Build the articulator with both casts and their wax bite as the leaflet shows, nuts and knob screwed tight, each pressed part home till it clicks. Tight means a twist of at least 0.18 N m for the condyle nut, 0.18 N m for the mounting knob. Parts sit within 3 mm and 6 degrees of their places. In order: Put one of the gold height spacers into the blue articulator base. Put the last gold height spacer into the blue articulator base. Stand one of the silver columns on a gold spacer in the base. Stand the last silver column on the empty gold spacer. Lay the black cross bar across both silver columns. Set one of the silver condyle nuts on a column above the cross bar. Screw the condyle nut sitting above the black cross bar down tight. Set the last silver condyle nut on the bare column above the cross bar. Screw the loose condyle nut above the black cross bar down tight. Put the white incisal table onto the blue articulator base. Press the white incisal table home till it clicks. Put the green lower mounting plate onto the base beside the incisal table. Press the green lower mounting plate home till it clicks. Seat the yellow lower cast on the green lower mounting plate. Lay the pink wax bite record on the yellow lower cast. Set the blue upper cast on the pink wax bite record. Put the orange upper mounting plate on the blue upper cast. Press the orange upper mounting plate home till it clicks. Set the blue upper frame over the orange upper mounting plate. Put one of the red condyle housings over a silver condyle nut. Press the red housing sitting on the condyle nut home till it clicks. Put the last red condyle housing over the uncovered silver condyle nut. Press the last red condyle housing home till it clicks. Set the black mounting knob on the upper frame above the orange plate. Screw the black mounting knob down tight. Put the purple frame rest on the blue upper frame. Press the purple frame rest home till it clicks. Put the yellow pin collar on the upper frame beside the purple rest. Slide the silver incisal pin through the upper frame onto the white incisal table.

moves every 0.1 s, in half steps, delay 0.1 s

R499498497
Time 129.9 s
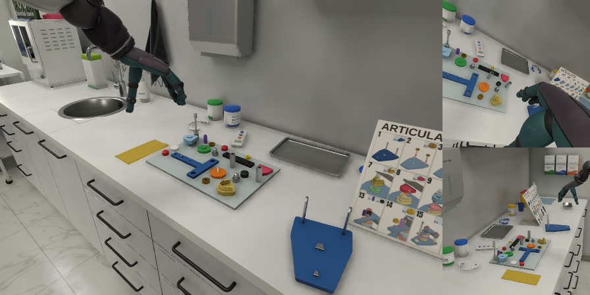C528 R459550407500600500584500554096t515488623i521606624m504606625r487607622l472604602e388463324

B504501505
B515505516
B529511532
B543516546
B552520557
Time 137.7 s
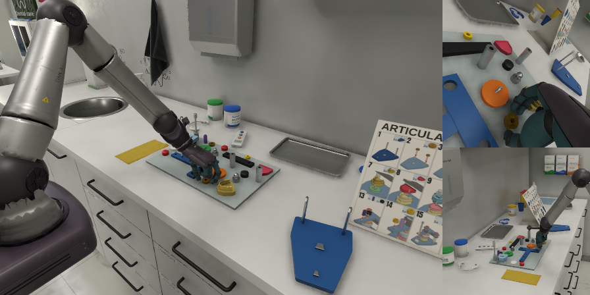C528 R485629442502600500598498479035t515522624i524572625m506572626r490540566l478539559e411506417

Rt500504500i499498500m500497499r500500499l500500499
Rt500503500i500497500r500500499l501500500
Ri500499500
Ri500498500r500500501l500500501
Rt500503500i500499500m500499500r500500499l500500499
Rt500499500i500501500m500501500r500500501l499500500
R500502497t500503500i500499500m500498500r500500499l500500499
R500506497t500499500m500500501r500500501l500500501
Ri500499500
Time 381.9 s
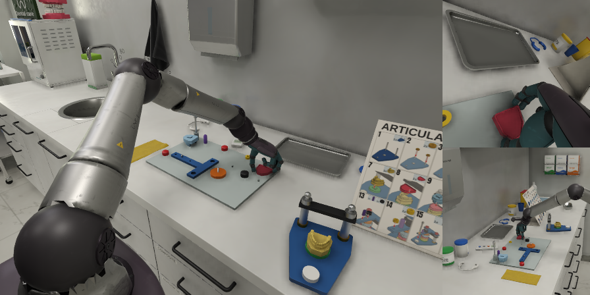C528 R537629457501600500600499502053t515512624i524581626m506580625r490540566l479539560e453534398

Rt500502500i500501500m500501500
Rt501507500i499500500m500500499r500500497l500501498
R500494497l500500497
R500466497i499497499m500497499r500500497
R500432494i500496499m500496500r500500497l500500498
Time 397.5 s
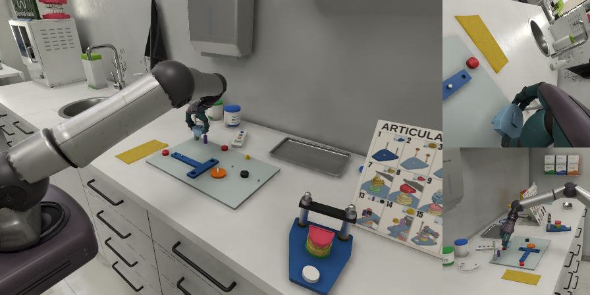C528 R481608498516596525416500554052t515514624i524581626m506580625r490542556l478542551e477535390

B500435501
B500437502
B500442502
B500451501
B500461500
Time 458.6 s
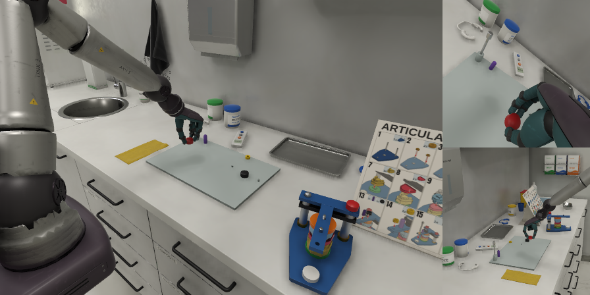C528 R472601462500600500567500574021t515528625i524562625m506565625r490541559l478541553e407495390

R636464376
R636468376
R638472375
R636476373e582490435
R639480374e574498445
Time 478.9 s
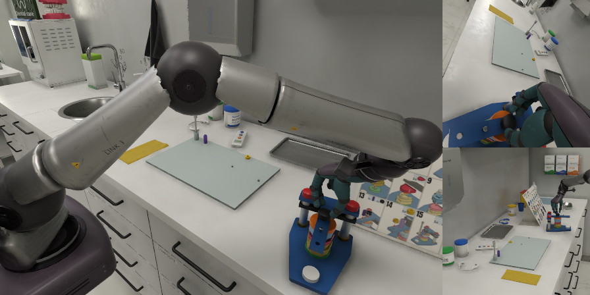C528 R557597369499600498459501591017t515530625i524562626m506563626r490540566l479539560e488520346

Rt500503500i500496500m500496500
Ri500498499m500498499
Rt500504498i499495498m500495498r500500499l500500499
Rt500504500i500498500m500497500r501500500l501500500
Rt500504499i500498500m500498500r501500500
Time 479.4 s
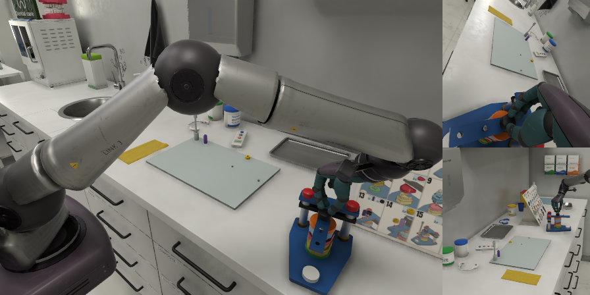C528 R557596369500600500459500591005t515536624i523556625m506557625r490540565l479539559e488520345

Rt501507498i500497499m500497499r500500498l500500498
R497500500t500499500i500501500m500499500r499500500l499500500
R497508500t500502500i500499500m500498500l500500499
R497518500500508500500t500506498i499497499m500497498r500501498l500501498
R497518500500544500500t501511496i499494498m499495497r500500497l501501497
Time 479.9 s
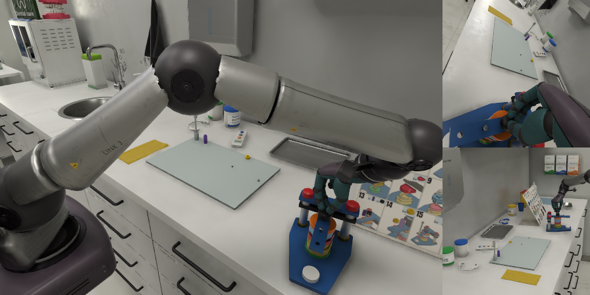C528 R557597369500600500459500591001t516539623i523555625m506555625r490540565l478539559e488520345

R497510497499586499500t499497502i500502501m500502501r500500501l500500502
R496506496499620499500t499494502i501504502r500500502l501499503
R496506496499638499500t500497501i500503501m500502501
R496506496500644500500t501503499i500499500m500498499r500500499l500500498
R496506496500646500500m500497499r500500497l501500497e409422548
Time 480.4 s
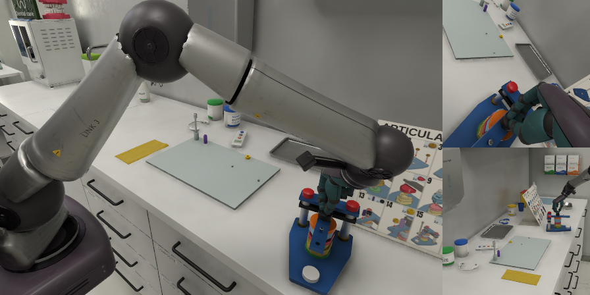C528 R558598369500600500528500596000t514542623i523553624m506555624r490540565l479539559e476505346

R497506497500644500500t502504499
R497506497499638499500t502502500i500501500m500499500r500500497l501501497
R497504497499624499500t502500500m500501500r500500497l500500498
R499506499499608499500t502499501i500502501l500500498
R497506500499592499500t501498501i500502501r500501499l500501499
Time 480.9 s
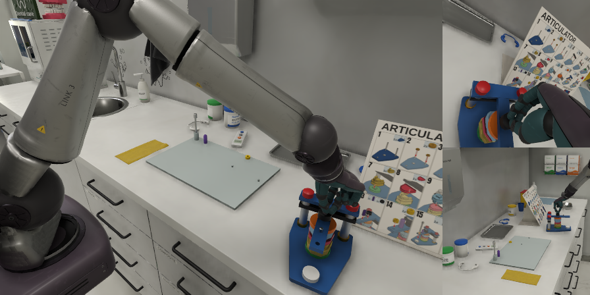C528 R557598369499600500592501540000t514543623i523552624m506554624r490540560l479539555e462496361

R497506500499582499500t501497501l500501500
R499506501499574499500i501503501m500501501r500501501l500500501
R499506501499572499500t502497501r500500502l500500502
R499506501499572499500t502497501e470572650
R499506501499572499500r500500502
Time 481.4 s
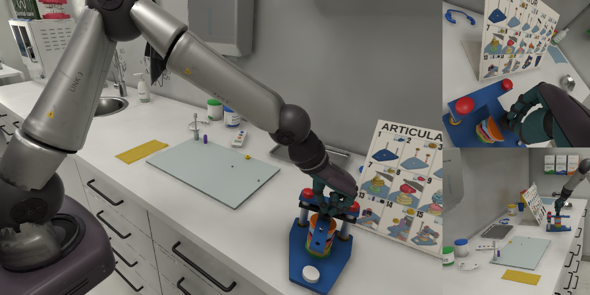C528 R557598369500600500599500490000t513542623i523552624m506555625r490541562l478540556e455502384

R499506501499576499500l500499501
R499506501499584499500t502497501
R499506501500602500500
R499508501499620501500r500500501l501500501
R499508501499634501500e538672579
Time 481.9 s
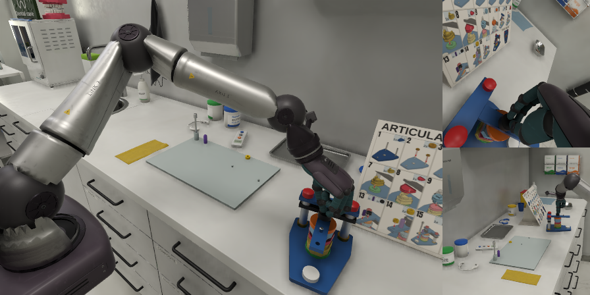C528 R557598369500600501582501443000t513541623i523553624m506555625r490541563l478539557e452519405

R499508501497634500500e561650539
R497508500496602498500
R497508500497562500500
hold
hold
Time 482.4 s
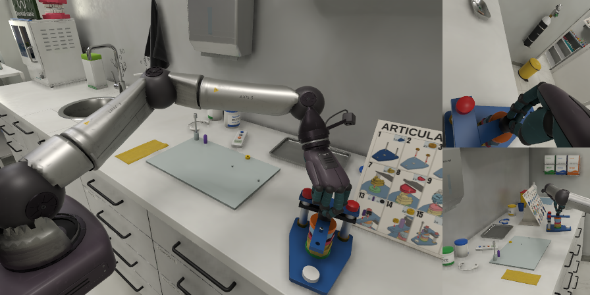C528 R557598369500600500526499403000t513540623i524554625m506555625r490541564l479539558e461544414

hold
hold
R499498501
R499488501500494500500t502498501i500503501m500501500r500499501l500500501
R500486503500458500500t502496501i500504501m500502500
R500484500500418500500m500503500r500500502l500500502
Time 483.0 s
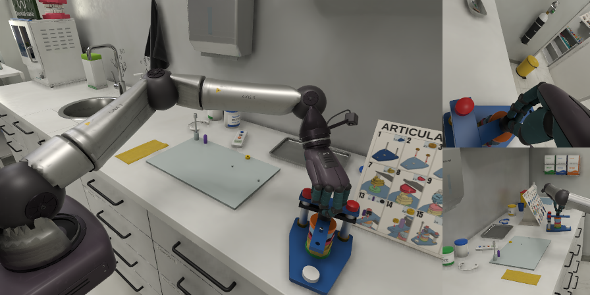C528 R558597369500600500529500404003t515538624i524556625m506556625r490540565l479539558e460543414

R497488500500384500500t500497500i500502500e437390484
R496490498500368500500r500500501e446354449
R496494498500364500500t500499500
R497496497499368499500t500501500i500499500
R497496497500372497500t501505499i500497499m500498499r500500499l500500499
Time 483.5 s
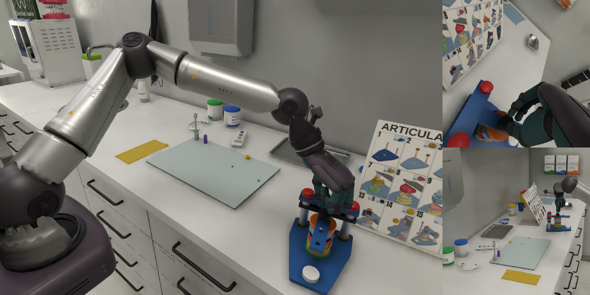C528 R557596369498600500590502455008t515536624i524558625m506559625r490540566l479539560e452516403

R499492499502376496500t500502500i500498500m500498500r499500500l500500499
R500488500500378494500t500504499i500498499m500498499e535396284
R501484501500382494500t500499501i500500501m500499501l500500501e539438310
R501486501502378493500t500503499i500498499m500499499l501500500e546474341
R501490501503372495500t501508498i499496499m500497499r500500497l500500498
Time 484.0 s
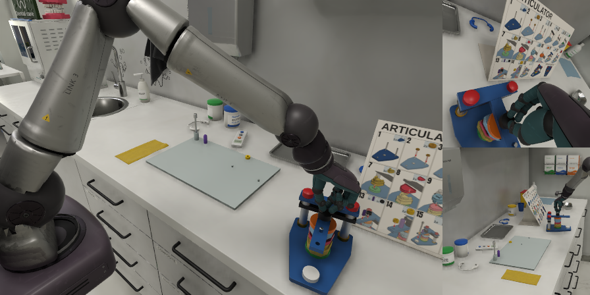C528 R557596369498600499597502526002t515539624i524556625m506556625r490540566l479539560e458497372

R501494499504364496500t500498500i500501500m500500501r501500500l501500500
R501496499506360498500m500501501l500500501
R500498497504358499500r500500502
R499500496504356499500t500498501
R498502494503356500500
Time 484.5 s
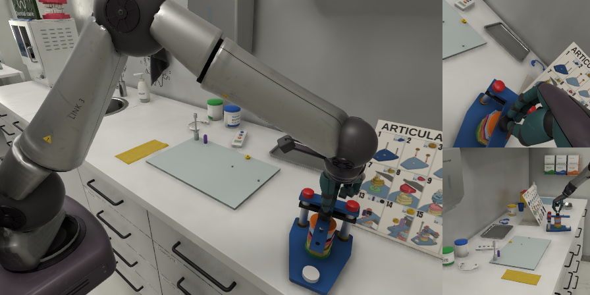C528 R558596370501600499531501595004t515537624i524556625m506556625r490540566l479539560e474504350

R498502494501356501500
R498508494501380501500e583598494
R496516493501422501500
R495518494501484501500
R495512497501548501500
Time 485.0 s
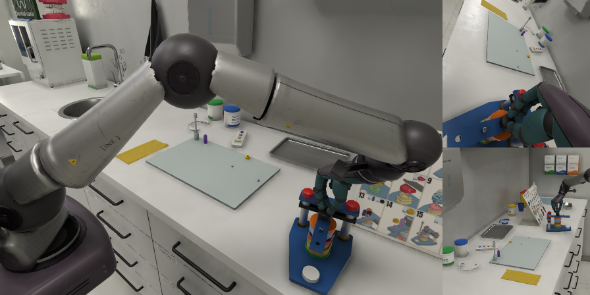C528 R558598370501600500463500593004t515537624i524556625m506556625r490540566l479539560e487518347

R496510496500598503500
R496508496499628501500
R496508496499642501500e412410527
R496508496500646500500e408418541
R498508494500646500500i501503502m500500501
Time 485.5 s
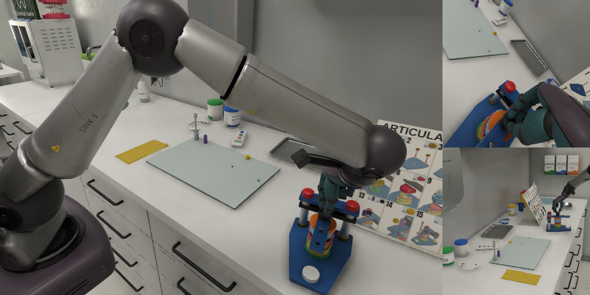C528 R558598370500600500536500593003t515537625i523554624m506556625r490540566l479539560e474504350

R499506496500642500500
R499506496500632500500i501504502
R496506496500618500500
R496508496500604500500i501506502
R497508497500590500500i501507502
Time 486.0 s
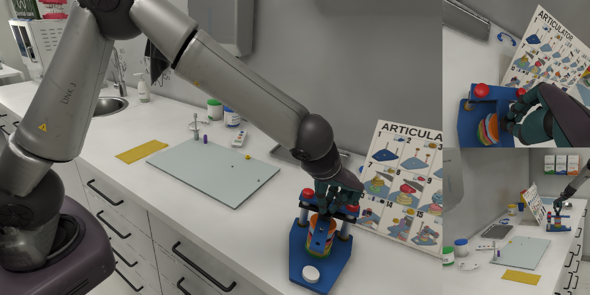C528 R558598370500600500593500536003t515537625i523554625m506556625r490540566l479539560e461497363

R497508497500582500500
R497508497499576499500i501507501m500501500e468546641
R497508497499576499500i501507501
R497508497499574499500i501508502
R497506497499578501500
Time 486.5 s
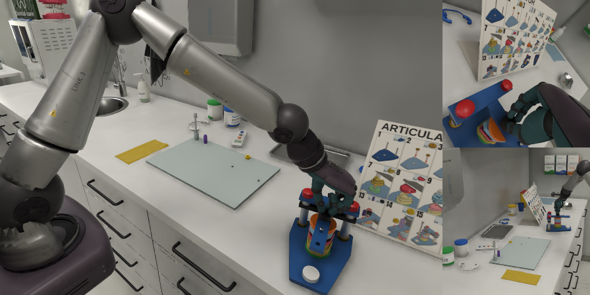C528 R557598370500600500599500486004t515537625i523555625m506557625r490540566l479539560e454504388

R497506497500584500500m500500501
R497508497499596501500
R497508497500614500500
R497508497499628501500i502507502
R499508496497638500500i502508502e555660550
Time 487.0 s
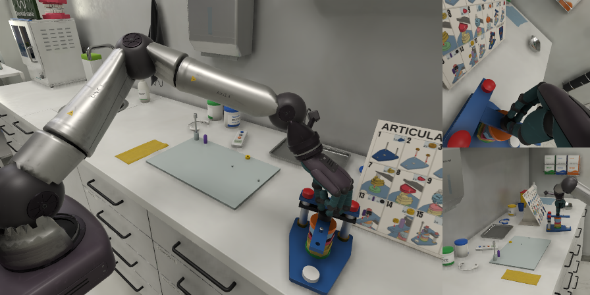C528 R557598370500600501577501436004t515537625i523556625m506556625r490540566l479539560e452523409

R499510496497622500500e566624517
R499510496497584500500e549580501
hold
hold
hold
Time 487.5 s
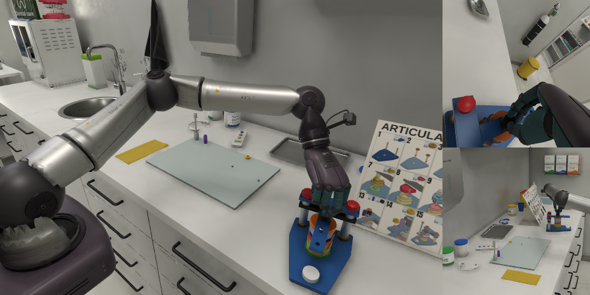C528 R557598370500600499526499403004t515537625i524556625m506556625r490540566l479539560e461545415

hold
hold
R499498496t500498500i501510502m501503501
R498490494501494499500
R499486493501460499500i501510502m500503501
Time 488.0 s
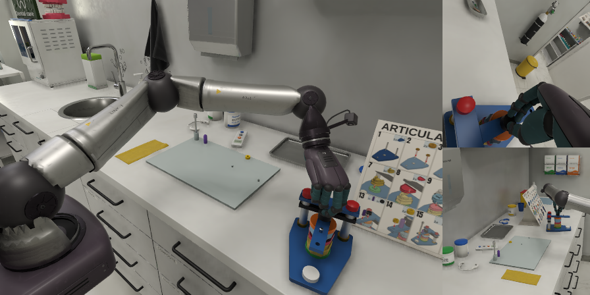C528 R557598370499600499525499403009t515536625i524564627m507557625r490540566l479539560e461545415

R500484494501418499500i500498500m500503501
R499486499501384499500i499493499m500500499
R496490498500370500500i499493498m500499499e446354452
R497494497499366499500e469330405
R497496497499368499500t500501500i500497499
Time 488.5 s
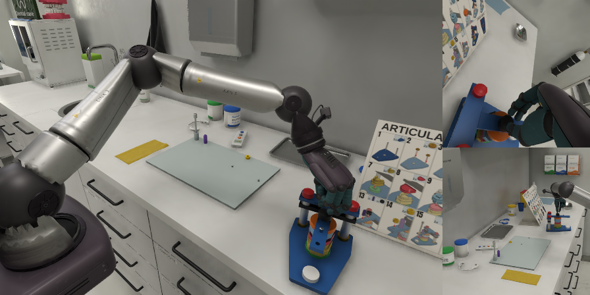C528 R557596369498600500580502440008t515535624i524559625m507559625r490540566l479539560e452524409

R497496497500372497500t500505498i500496499m499497499r500500499l500500499
R499492499502374496500t500502500i500498500m500498500r500500499e528354285
R500488500502378496500t500504499m500498499
R501486501503378495500t501508497i499498499m500496498r500500497l501500498
R501486501503374495500t500502500i500499500m500499500r500500501l501500500
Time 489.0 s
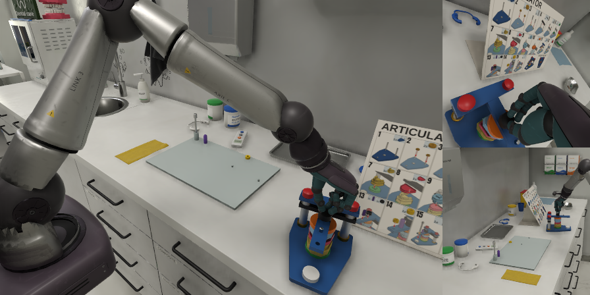C528 R557597369498600499598503519000t515541623i524556625m506555624r490540565l478539559e458498373

R503490500503368495500t500497501i500501500m500501501
R501494499504362496500r500500502e573528398
R501496499504360496500l500500501
R500500497504358499500i500500501
R499502496504358499500
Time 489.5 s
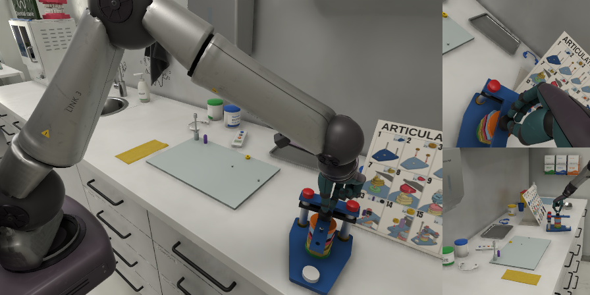C528 R557596370500600498554501584003t515538624i524557625m506556625r490540566l479539559e468499355

R498502494504358502500
R498502494503360503500
R496508493503386503500
R496516493501426501500
R495518494501490501500e514518504
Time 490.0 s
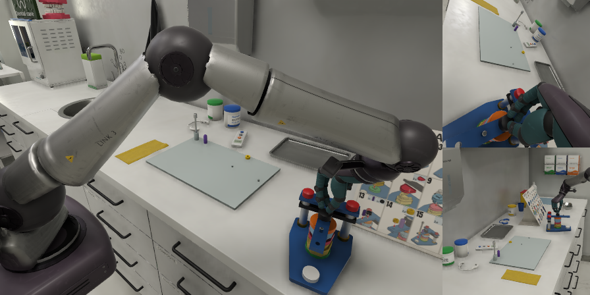C528 R558598370500600500465500594003t515538624i524556626m506556625r490540566l479539560e487519347

R495512497500554500500
R496510496499602501500
R498508494499630501500
R499508496499640501500i501503500
R499508496500644500500
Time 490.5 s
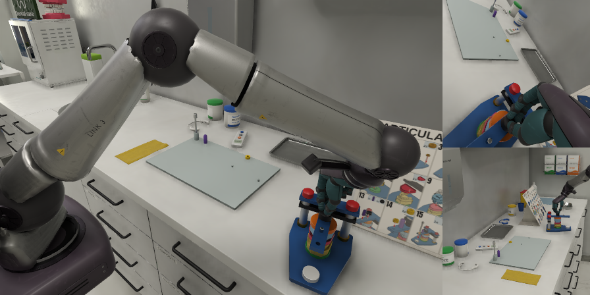C528 R557598370500600500518500598002t515538624i523554625m506556625r490540566l479539560e478507349

R498508494500644500500i501504501e412432554
R496506496500642500500i500504502
R496506496500632500500i500504502
R496506496500620500500t500500501m500500501
R498506494500604500500i501505501
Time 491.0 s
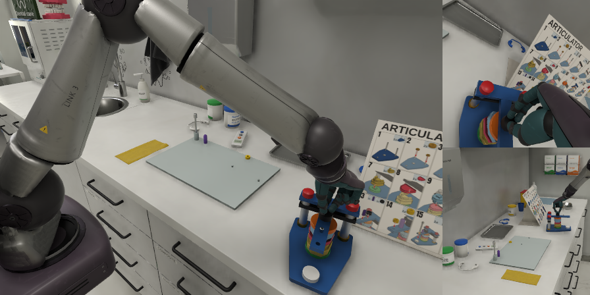C528 R557598370500600500584500554003t515538624i523554625m506556625r490540566l479539560e465498358

R499508496499592499500i501505501m500500501
R499508496499582499500i501505502
R499506496499578499500t500500499i501505502
R498506494500576500500m500501501
R498508494500576500500i501506502e473588653
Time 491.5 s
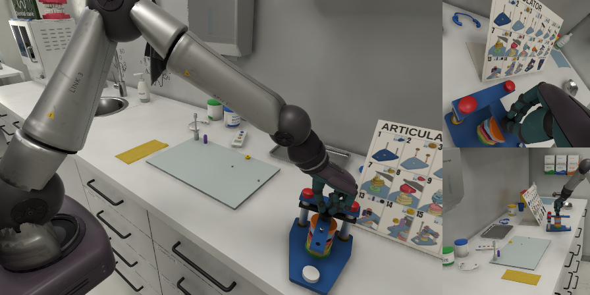C528 R558598370500600500600500495002t515538624i523555625m506556625r490540566l479539560e455502384

R498508494500580500500
R497508497499584501500m500502501
R497508497499598501500i501506502
R496508496499614501500
R498510494499630499500i501507502
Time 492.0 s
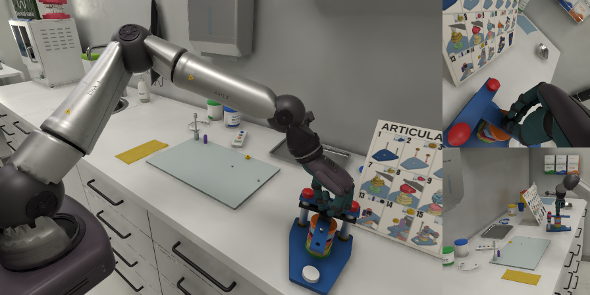C528 R558598370499600500585501448003t515537624i523555625m506556625r490540566l479539560e452519406

R498510494497640500500
R498510494497618500500e564620512
R496510493497580500500i502507501e550576499
hold
hold
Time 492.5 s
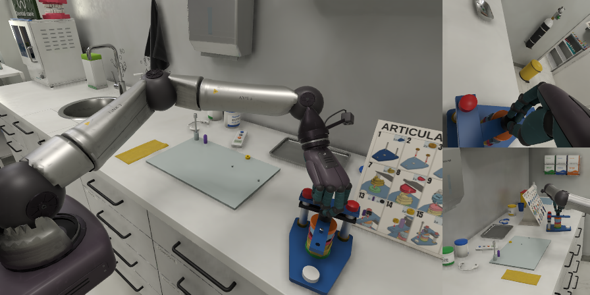C528 R558598370500600499527499404003t515537624i524556625m506556625r490540566l479539560e461546415

hold
hold
R499506496t500498500i501509502m500504501
R499498496m499505501
R499488493503494500500i501509502
R500486494503460500500i501508502m500504501
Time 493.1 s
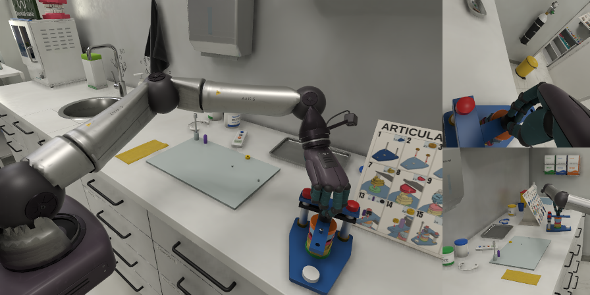C528 R557598370500600499525499403008t515536624i524560625m506559625r490540566l479539560e461546415

R500484494501418499500i500501500m500501500
R499488499501386499500i499495499m501498499
R497490497500370497500i499493499e445356456
R497494497500366497500
R497496497500366497500
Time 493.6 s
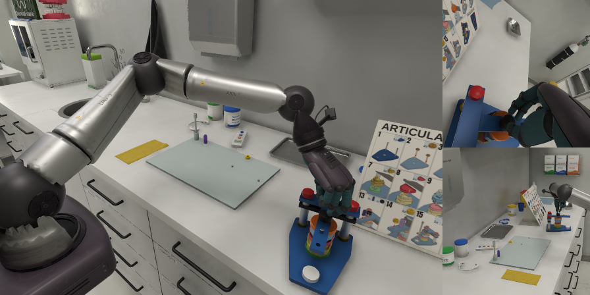C528 R558596369499600501568501427009t515536624i524561626m506559625r490540566l479539560e454531413

R497494497500370497500t500504499i499498499m500498499r500500499l500500499
R499490499500374497500t500502500i500498499m500498500r500501500l500499500
R500488500500378494500t500503499i500497499r500500499l500500499e536392288
R500486500502378493500t501507498i499495499m499497499r500500497l500500498e542434313
R501486501503374495500t500498500i500501500m500501500r500500501l501500500
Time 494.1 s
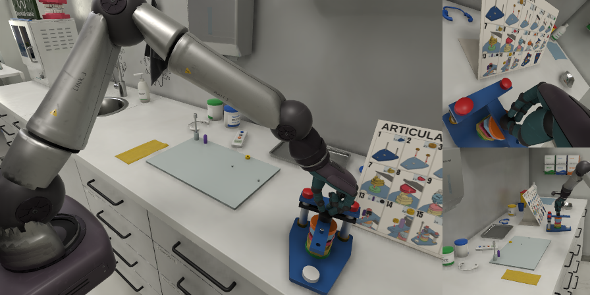C528 R557597369497600499599503512003t515539623i524556625m506557625r490540565l478539559e458498373

R503490500503368495500t500502500i500501500m500498500r500500501
R501494499504364496500t500506498i500498499m500496499r500501498l500501498
R500498497506360498500t501511497i499495499m500494498r500500497l501500497
R499498496504360499500t499496502i500503501m500501501r500500501l500500501
R499502496504358499500t500497502i500502501m500501501r500500501l500500502e596582452
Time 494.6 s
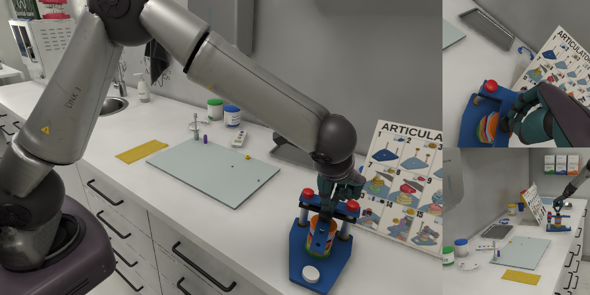C528 R557596370500600499554501584000t516544622i523554624m506553624r490540563l479539557e471502354

R498502494503358500500t499494502i501502501m500503501r500500502l500500502
R498504494501360501500r500500501l500500501
R496508493501386501500
R496516493501426501500
R496516493501492501500t500499500
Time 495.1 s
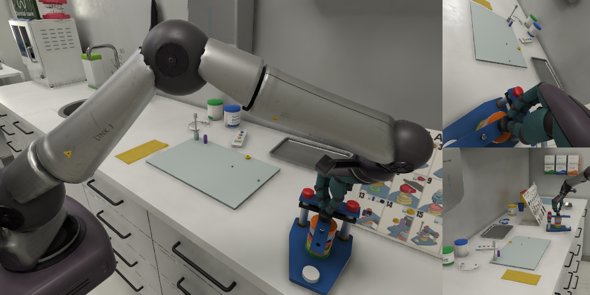C528 R558597369501600500469500595003t515538624i524557625m506556625r490540566l479539559e487519349

R496512496501560501500
R495508497500612503500e436422512
R495508497500642503500t501500500e415406525
R496508498500654500500i499499500e404406540
R497508497500658500500t503501500e402416550
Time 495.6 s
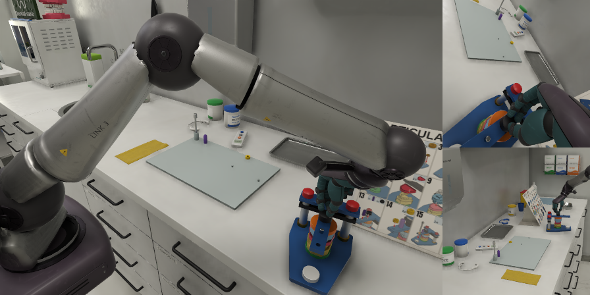C528 R558598369500600500514500599005t513536624i524557626m506556625r490540566l479539559e477507351

R495506497500654500500t503502500m500501501e407432561
R496506498500648500500
R496506498501636499500t504503500
R496506498501620499500
R494506500501604499500t505503499i500499499
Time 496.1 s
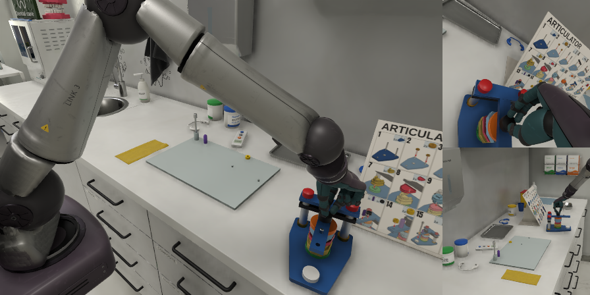C528 R558598369500600499585501552005t513536625i523557626m506556625r490540566l479539559e464498362

R496506501501592499500t505503499
R496506501501586499500t505504499e463558654
R496506501499584499500
R497506503499586499500
R497506503499590499500i500497500
